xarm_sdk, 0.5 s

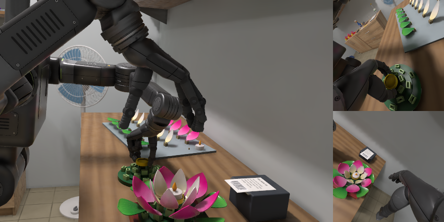R 329 -462 302, 0 0 -100, 100 0 0, 96, tips 15 -12 123, 21 106 124, 4 106 125, -13 107 122, -28 104 102. L 391 -21 63, 0 0 -100, 55 -84 0, 45, tips 15 -16 124, 24 -77 125, 6 -76 125, -10 -43 56, -22 -42 51. Base. Camera 209 -941 425, 26 94 -21, 97 -25 6
right.set_servo_cartesian([329.1, -462.3, 302.1, -179.8, 0.0, 90.0])
right.set_gripper_position(850)
right.move_thumb(15.0, -12.0, 123.1)
right.move_index(21.1, 105.6, 124.2)
right.move_middle(3.9, 106.3, 125.3)
right.move_ring(-12.5, 106.7, 121.6)
right.move_little(-28.1, 104.4, 102.2)
left.set_servo_cartesian([391.3, -20.5, 62.9, 179.9, 0.0, 33.1])
left.set_gripper_position(400)
left.move_thumb(15.4, -16.0, 124.3)
left.move_index(24.2, -76.5, 125.3)
left.move_middle(6.2, -75.9, 125.4)
left.move_ring(-9.9, -43.3, 55.7)
left.move_little(-21.7, -41.6, 51.3)
base.move(0.0, 0.0, 0.0)

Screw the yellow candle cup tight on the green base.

right.set_servo_cartesian([329.1, -462.3, 302.1, -179.9, 0.0, 90.0])
left.set_servo_cartesian([391.1, -20.6, 62.8, 179.9, 0.0, 37.6])
left.set_gripper_position(489)
left.move_thumb(15.4, -12.0, 124.3)
left.move_index(24.2, -82.3, 125.3)
left.move_middle(6.2, -82.7, 125.4)
left.move_ring(-9.8, -41.7, 63.8)
left.move_little(-21.9, -39.9, 57.2)
